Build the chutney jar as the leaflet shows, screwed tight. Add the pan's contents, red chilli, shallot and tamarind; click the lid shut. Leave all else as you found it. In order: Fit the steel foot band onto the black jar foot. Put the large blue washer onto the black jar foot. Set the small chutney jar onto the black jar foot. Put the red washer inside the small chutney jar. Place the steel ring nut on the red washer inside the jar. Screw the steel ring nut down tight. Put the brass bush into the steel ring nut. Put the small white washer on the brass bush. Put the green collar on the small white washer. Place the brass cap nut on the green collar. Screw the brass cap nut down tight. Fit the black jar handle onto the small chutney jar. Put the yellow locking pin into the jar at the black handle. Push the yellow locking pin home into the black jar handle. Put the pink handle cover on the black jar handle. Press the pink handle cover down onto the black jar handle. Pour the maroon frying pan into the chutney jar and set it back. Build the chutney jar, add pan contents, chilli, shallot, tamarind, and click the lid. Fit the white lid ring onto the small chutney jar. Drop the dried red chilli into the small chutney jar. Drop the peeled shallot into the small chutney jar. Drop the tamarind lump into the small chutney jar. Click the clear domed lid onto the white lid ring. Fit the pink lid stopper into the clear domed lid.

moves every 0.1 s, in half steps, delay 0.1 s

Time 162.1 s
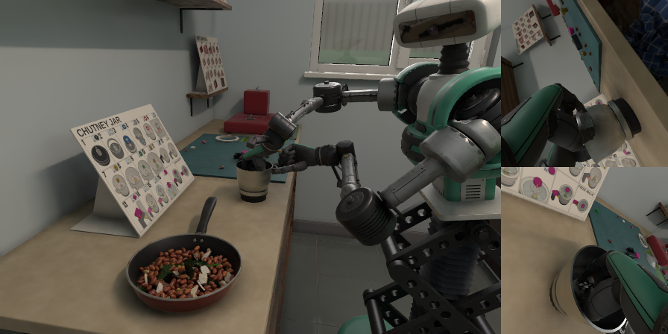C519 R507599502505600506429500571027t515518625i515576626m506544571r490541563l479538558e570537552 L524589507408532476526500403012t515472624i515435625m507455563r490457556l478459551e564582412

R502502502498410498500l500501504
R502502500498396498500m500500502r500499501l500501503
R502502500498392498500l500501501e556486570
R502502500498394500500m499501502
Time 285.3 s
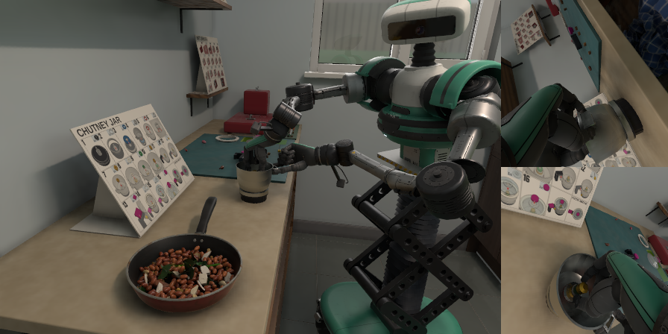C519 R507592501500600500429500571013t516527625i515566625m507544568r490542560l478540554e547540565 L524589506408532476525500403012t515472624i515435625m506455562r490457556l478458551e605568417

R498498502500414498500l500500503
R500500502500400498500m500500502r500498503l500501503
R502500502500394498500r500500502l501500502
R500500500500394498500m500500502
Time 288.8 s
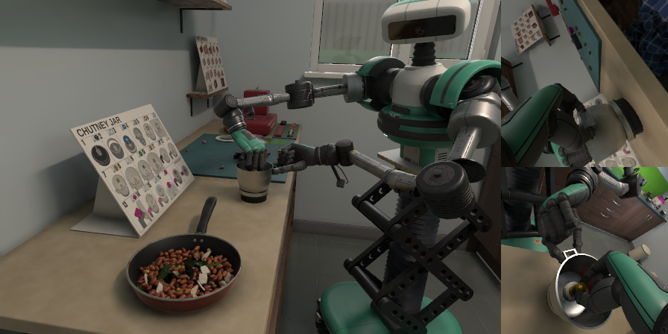C519 R507591501500600501579500438004t515533624i515561626m506544570r490540562l479540556e547538568 L524589506408532476525500403012t515472624i515435625m506455562r490457556l478458551e606568417

R500502502500570502500t501508498m500500497l500500498
R500502504500592502500t501511497i501488496m500500497r500501497l500501498
R500502502500602500500t502513496i501487496m500500497l500501498e521496605
R500502502498604500500t503514496i502485495m500500497r500501498
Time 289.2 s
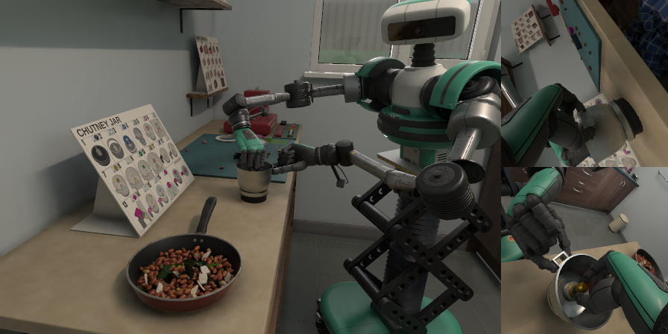C519 R507591501500600502543502410005t514532624i516560626m506545567r490540559l478540553e548539584 L524589506408532476525500403012t515472624i515435625m506455562r490457556l478458551e605568417

R500502502498600502500t503516495i503483494m500500497r500501499l500501498
R500504502498592502500t503517494i503482493
R502504502498588500500r500501499
R502504502500588500500t504517494r500501499
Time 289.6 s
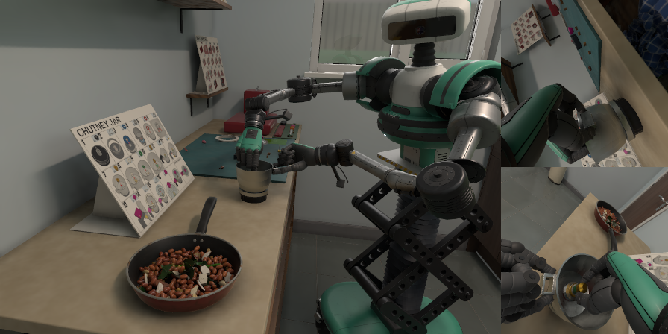C519 R507591502500600501473501404004t514533624i516560626m506545563r490541557l478542551e551535599 L524589506408531476525500403012t515472624i515435625m506455562r490457556l478458551e606568417

R500504502500590502500r500501499
R500504502502592502500
R502504502502600502500
R502504500502606502500
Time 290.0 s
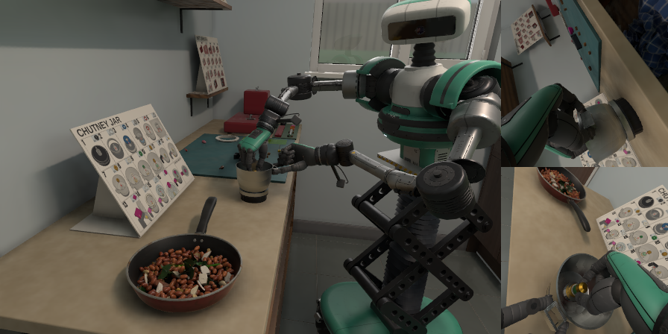C519 R507591502500600500421501439004t514533624i516560626m506545563r490542556l478542551e551534599 L524589507408532476525500403012t515472624i515435625m506455562r490457556l478458551e605568417

R502504500500608502500
R500502500502608502500e483512409
R500502500502608502500
R502502500502604502500
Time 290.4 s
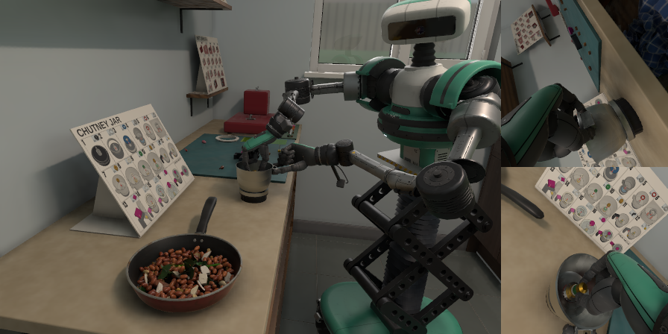C519 R507591502500600499401500512004t514532624i516559625m506545563r490542556l478542551e547537584 L524589507408532476525500403012t515472624i515435625m506455562r490457556l478458551e605568417

R502502500502592500500e497506412
R502502500504570500500e498488432
R502502498504536500500
hold
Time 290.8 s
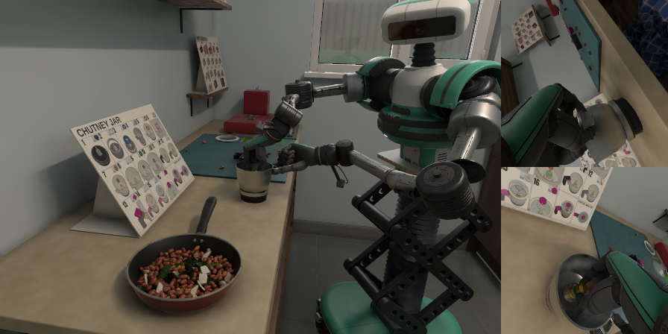C519 R507592502500600500428500570004t513532624i516559625m506545563r490542556l478542551e547538567 L524589507408532476525500403012t515472624i515435625m506455562r490457556l478458551e605568417

hold
R502502500500500500500t505515496i502486496
Rt502506498i501494498
R500500500t500499500i500500499e500488500
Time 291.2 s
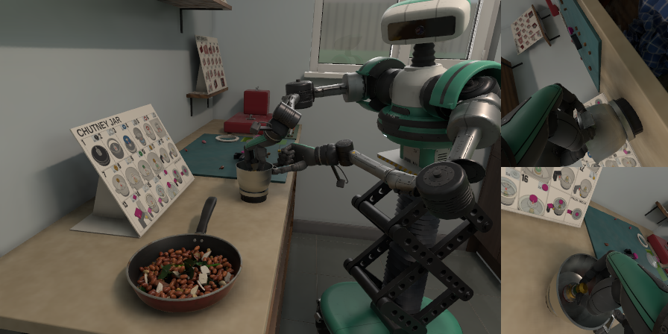C519 R507591502500600501432499573004t513532624i516559625m506545563r490542556l478542551e547537565 L524589507408532476525500403012t515472624i515435625m506455562r490457556l478458551e605568417

Ri500501500e498486498
Rt500498500i500501500
Rt500498500i500502500
Rt500496500i499504500m500500501r500500501
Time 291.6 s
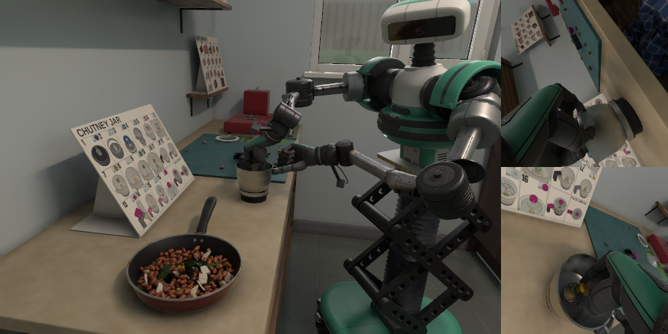C519 R507592502500600501432499573007t513530624i516561626m506545563r490542556l478542551e546536565 L524589507408532476525500403012t515472624i515435625m506455562r490457556l478458551e605568417

Rt501496500i499506500m500500502r500498503l500499501
Rm500499507r500498506l501498505
Rt502499500i500502500m500499505r500499504l500499504
R500500500500498500500m500498505r500500503l501499506
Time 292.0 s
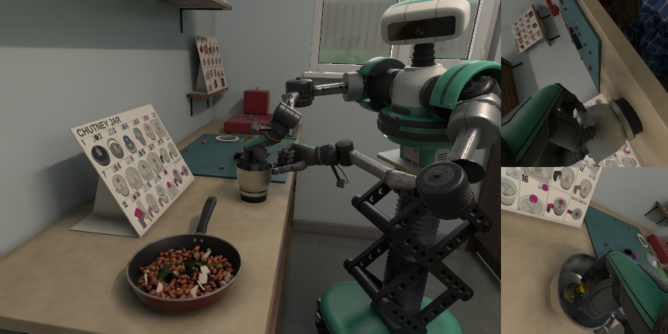C519 R507592502500600501432499573014t513526624i515567626m506544566r490541559l478540552e546535565 L524589507408532476525500403012t515472624i515435625m506455562r490457556l478458551e605568417

R500500500500476500500m500499504r500500502e498486520
R500498502500446498500l501499504
R502498502500420498500r500500502l500500502e498476572
R502500502500402498500m500501502r500500502
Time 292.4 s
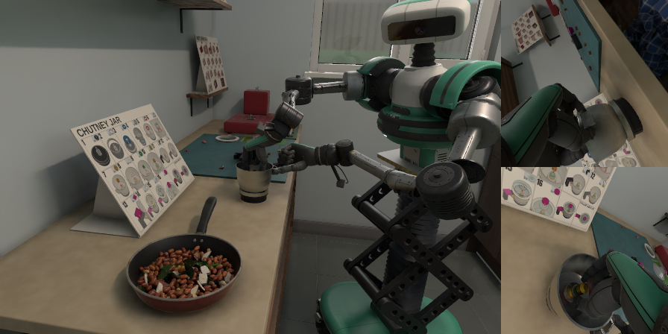C519 R507592502500600501419499559014t515526624i515568626m506542572r490540563l479539558e546533570 L524589506408532476525500403012t515472624i515435625m506455562r490457556l478458551e605568417

R500500500498394498500r500500502l500500501
R500498500498392498500r500500502
R500498500498392500500m500501501
R500498498498394498500
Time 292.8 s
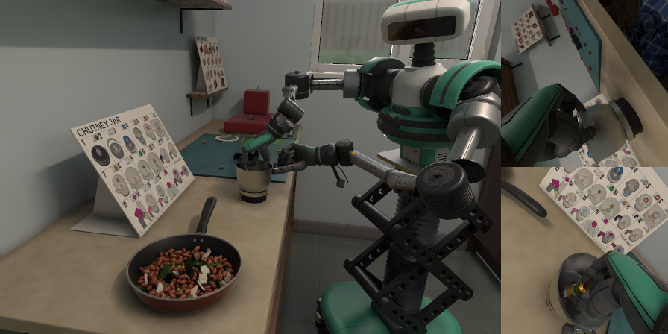C519 R507592502501600501401501489014t515526624i515568626m506543573r490540565l479539560e548531588 L524589507408532476525500403012t515472624i515435625m506455562r490457556l478458551e605568417

R500498498498400498500e518494551
R500498500496408500500
R498498500496414500500
R498498500498416498500 Lt503465484
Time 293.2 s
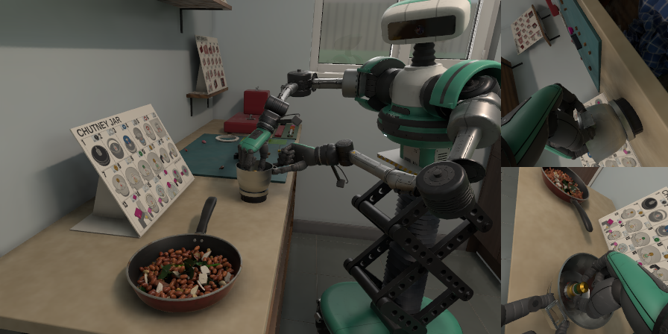C519 R507592502500600501434501425014t515526624i515567626m506544574r490540566l479539560e551530599 L524589506408532476525500403012t515472624i515435625m506455562r490457556l478458551e606568417

R498496498498416498500
R500498496498412498500
R500500498498406498500
R500498498500400498500e482522427
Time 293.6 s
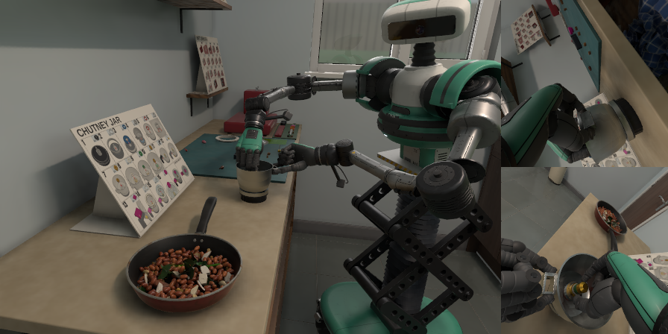C519 R507591502500600501489501401014t515526624i515567626m506544574r490540566l479539560e551534597 L524589507408532476525500403012t515472624i515435625m506455562r490457556l478458551e606568417

R500498498500396500500
R500498498498400500500
R502498498500412500500e489492395
R502498500502438500500
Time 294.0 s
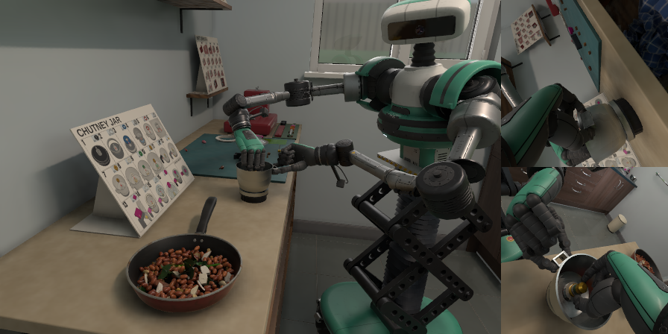C519 R507592501500600500558500419014t515526624i515567626m506544574r490540566l479539560e547538579 L524589507408532476525500403012t515472624i515435625m506455562r490457556l478458551e606568417

R500498500502470500500
R500500502
hold
hold
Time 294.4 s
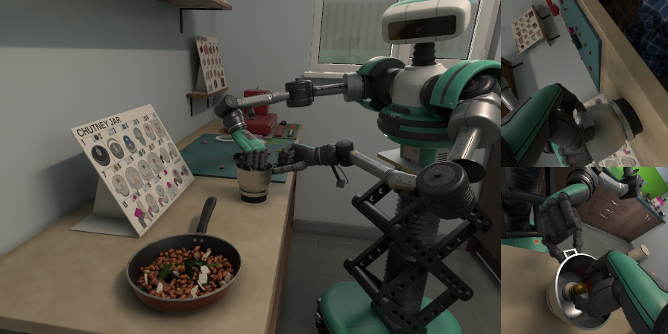C519 R507592501500600500579499439014t515526624i515567626m506544574r490540566l479539560e547537568 L524589506408532476525500403012t515472624i515435625m506455562r490457556l478458551e606568417

hold
Rt500502501i500496500
Rt500504501i500494500
Rt500505500i500494500
Rt500506500i501494500
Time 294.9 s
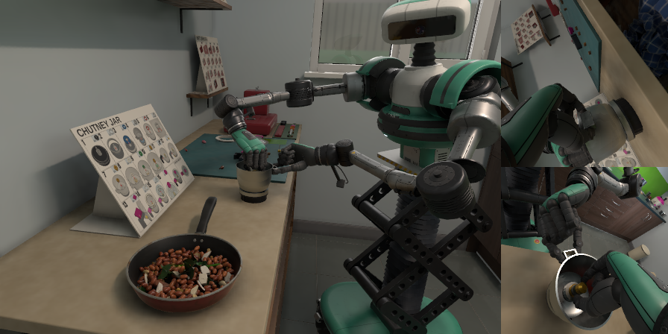C519 R507591501500600500579500438011t515528625i515564626m506544574r490540566l479539560e546537568 L524589506408532476525500403012t515472624i515435625m506455562r490457556l478458551e606568417

Rt500506500i501494500
Rt500501499i500497499
Rt501507497i501491497m500500499r500500499l500500499
Rt501514495i502485494m500500497r500500497l500500497
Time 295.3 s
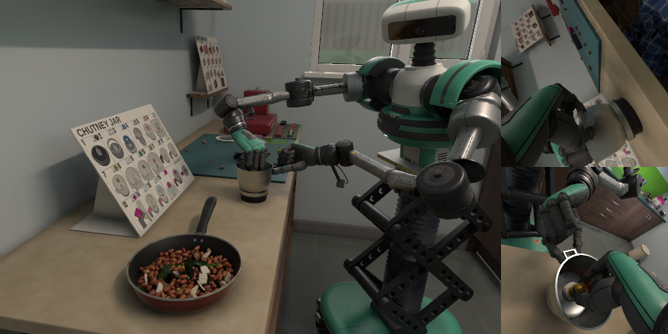C519 R507591501500600500579500438006t515531625i516561626m506544574r490540566l479539560e546537568 L524589506408532476525500403012t515472624i515435625m506455562r490457556l478458551e606568417

Rt502518494i503482493l501500497
Rm500500497r500500497
R498498502500504500500m500500497r500500497l501501497
R498500502500530500500m500500497
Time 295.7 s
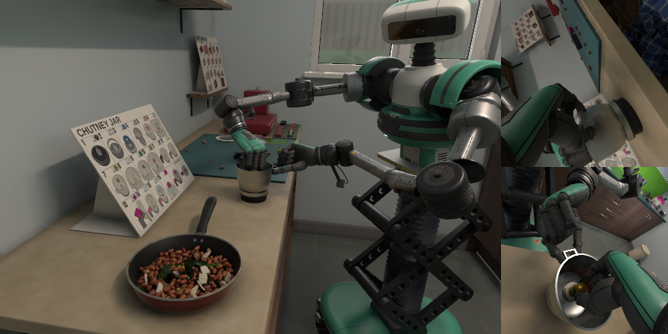C519 R507592501500600500579500438004t515532624i516559625m506544571r491540563l479539557e546537568 L524589506408532476525500403012t515472624i515435625m506455562r490457556l478458551e606568417

R500500502500560500500m500500497r500500497l500500498
R500500504500586502500m500500497r499500497l500500498e509500606
R500502502500596500500
R502500502498576500500m500500497r500501498l500501498
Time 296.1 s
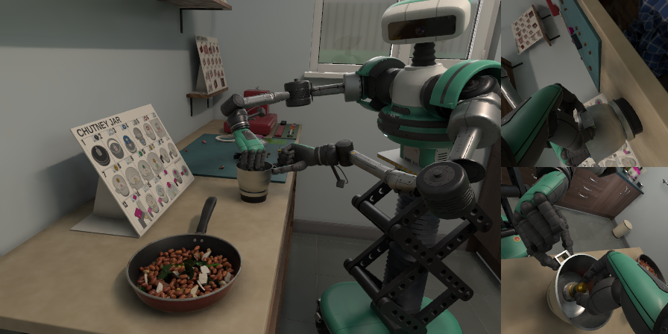C519 R507592501500600501550501413004t515532624i516559625m507544567r490540559l479540554e547537582 L524589506408532476525500403012t515472624i515435625m506455562r490457556l478458551e606568417

R502500502498550500500
R502502500498536500500
R502502500500534500500m500501498r499501499l500501499
R502500502500532500500e504484522
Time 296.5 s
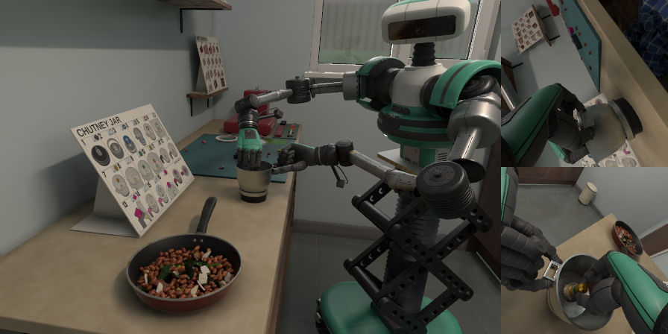C519 R507592501500600500509500400004t514532624i516559625m507544565r491541557l479541552e550536593 L524589506408532476525500403012t515472624i515435625m506455562r490457556l478458551e606568417

R500500500500532500500
R500502500500538500500t505517495r500501499
R500502502500556500500
R502502502500572500500
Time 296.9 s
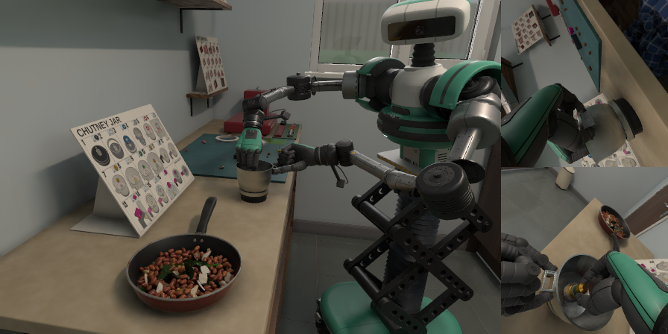C519 R507591502500600500484500401005t513532624i516559625m507545563r490542556l478542551e551533598 L524589507408532476525500403012t515472624i515435625m506455562r490457556l478458551e605568417

R502504502500580502500 Lt505465485
R502504502502584502500
R502504502502588500500
R502504500500596500500
